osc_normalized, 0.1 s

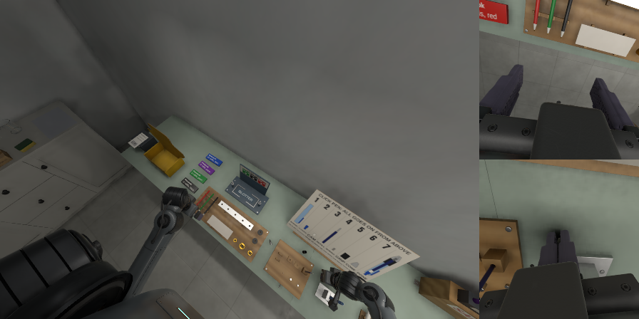R 353 -361 19, 0 0 -100, 19 -98 0, 6. L 234 314 211, 0 0 -100, 0 -100 0, 94. Base. Camera 216 37 969, 42 28 -86, 55 -84 0

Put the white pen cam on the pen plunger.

[0.000, 0.000, 0.000, 0.000, 0.000, 0.000, 0.86, 0.000, 0.000, 0.000, 0.000, 0.000, 0.000, -1.00, 0.000, 0.000, 0.000]
